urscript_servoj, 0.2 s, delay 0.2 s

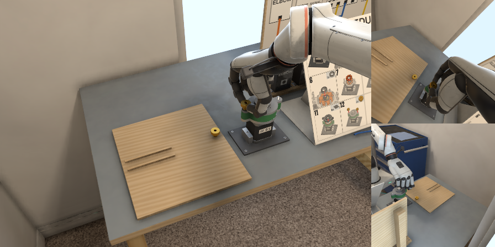R joints 17 -9 114 -3 46 -26, 566 -112 119, 0 0 -100, 99 -13 0, 6, tips 24 47 154, 25 86 155, 9 61 96, -14 57 86, -30 57 77. Torso joints 300. Camera 107 315 635, 65 -35 -67, -53 -85 -7
servoj([0.3004, -0.1636, 1.9888, -0.0496, 0.7948, -0.4621])
rq_move(244)
set_thumb([0.024, 0.047, 0.154])
set_index([0.025, 0.086, 0.155])
set_middle([0.009, 0.061, 0.096])
set_ring([-0.014, 0.057, 0.086])
set_little([-0.030, 0.057, 0.077])
set_torso([0.300])

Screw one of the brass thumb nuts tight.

servoj([0.1628, -0.1825, 2.0064, -0.5472, 0.8415, 0.3178])
rq_move(255)
set_thumb([0.025, 0.050, 0.152])
set_index([0.026, 0.082, 0.154])
set_middle([0.009, 0.062, 0.090])
set_ring([-0.015, 0.058, 0.080])
set_little([-0.030, 0.059, 0.073])
